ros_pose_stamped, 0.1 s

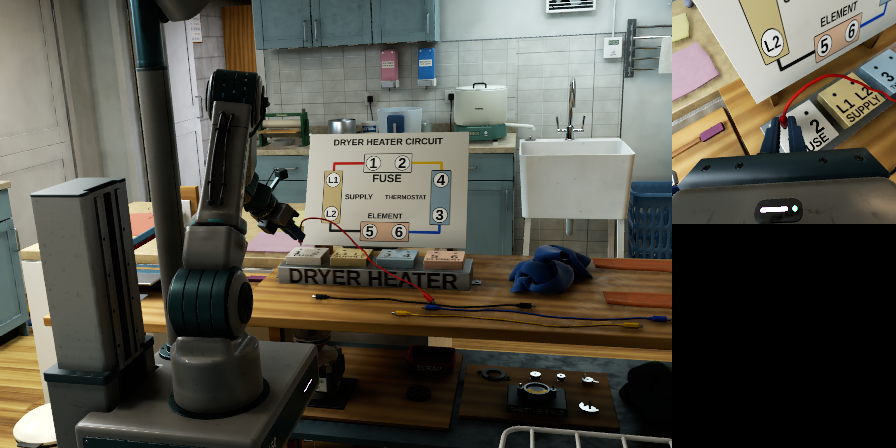R 12 631 105, 37 62 -70, 86 -51 1, 11. Base. Camera 518 -966 556, -24 94 -25, 97 23 -5
pose: {position: {x: 0.0116, y: 0.6315, z: 0.1054}, orientation: {x: -0.799, y: -0.457, z: -0.340, w: 0.191}}
gripper: {position: 0.0108}
base: {forward: 0.0000, left: 0.0000, turn_left: 0.000}

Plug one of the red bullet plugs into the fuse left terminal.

pose: {position: {x: 0.0116, y: 0.6318, z: 0.0992}, orientation: {x: -0.799, y: -0.457, z: -0.340, w: 0.191}}
gripper: {position: 0.0000}
